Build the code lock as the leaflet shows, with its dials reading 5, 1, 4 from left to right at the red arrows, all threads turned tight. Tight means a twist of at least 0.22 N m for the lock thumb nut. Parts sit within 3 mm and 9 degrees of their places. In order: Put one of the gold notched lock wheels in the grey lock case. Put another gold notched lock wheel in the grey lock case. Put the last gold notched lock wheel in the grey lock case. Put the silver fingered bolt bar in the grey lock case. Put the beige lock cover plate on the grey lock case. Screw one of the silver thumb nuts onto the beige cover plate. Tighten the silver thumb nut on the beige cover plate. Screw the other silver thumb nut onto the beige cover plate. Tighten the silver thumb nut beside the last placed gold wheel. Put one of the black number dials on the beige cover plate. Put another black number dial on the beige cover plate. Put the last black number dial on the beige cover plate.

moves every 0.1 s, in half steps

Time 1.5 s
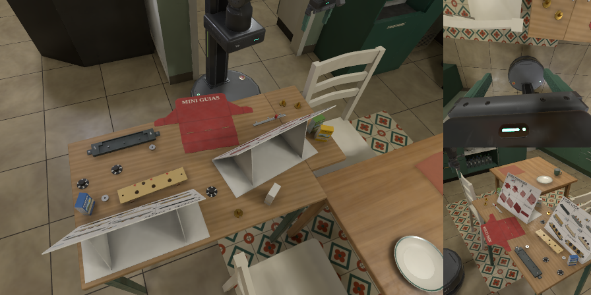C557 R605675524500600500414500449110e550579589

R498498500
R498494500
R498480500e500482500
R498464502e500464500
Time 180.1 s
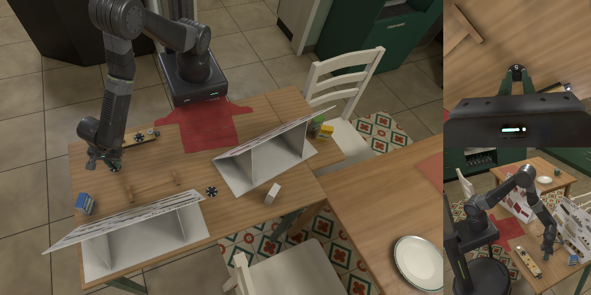C557 R401735376500600500400500509020e436598410

R500470502
R500482502
R502492502
hold
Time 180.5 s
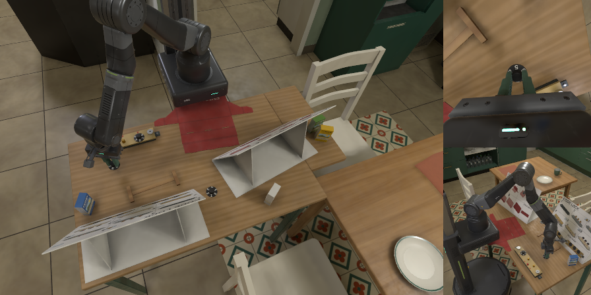C557 R401732376500600500400500509020e437596412

hold
R500498502
R501498508500504500500
R501496518500508500500
R504494532500516502500
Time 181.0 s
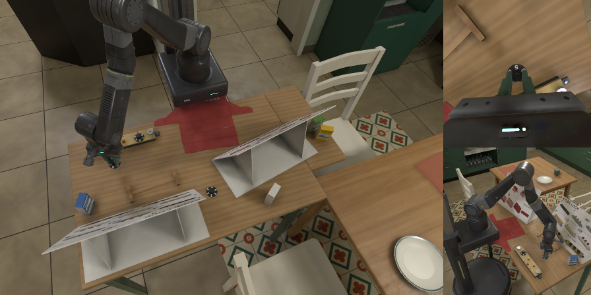C557 R401732379500600500401500513020e437595413

R504492546500526502500
R504490558500532500500
R504490566500534500500
R506490568500536500500
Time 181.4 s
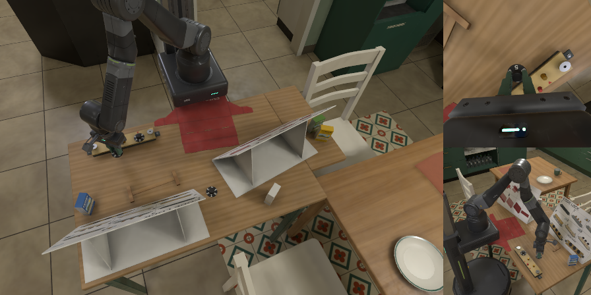C557 R402730389500600500406500533020e437590418

R506490568500536500500
R506492566500536500500
R505496560500532500500
R505504548502526500500
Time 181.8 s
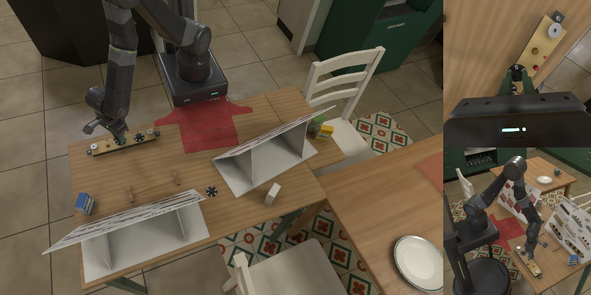C557 R403729404500600500419500558020e435586424

R503512530502516500500
R502514514500508500500
hold
hold
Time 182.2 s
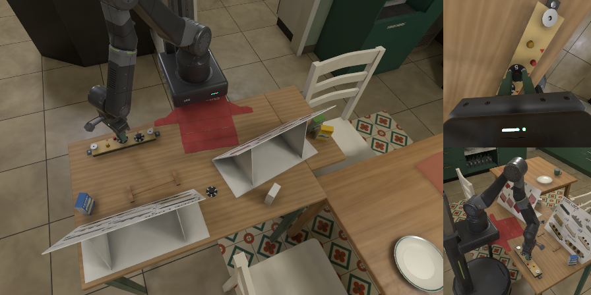C557 R403731407500600500422500563020e434587424

hold
R500502502
R500506502
R500508502
R500510502
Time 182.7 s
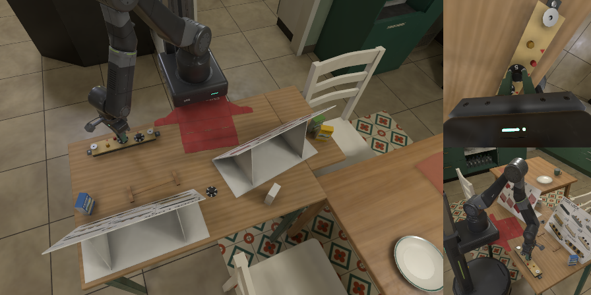C557 R403733407500600500422500563020e433588423

R500512502
R500514502
R502514502
R502512502
